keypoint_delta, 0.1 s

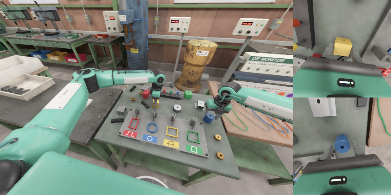R 397 509 364, 0 100 0, 97 0 -24, 64. L 67 514 500, 0 100 -1, -20 -1 -98, 57. Base. Camera 556, 0 69 73, 100 0 0

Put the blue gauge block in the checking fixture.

R500505500500500500500500500 L500501500508500539492500460 B500500500
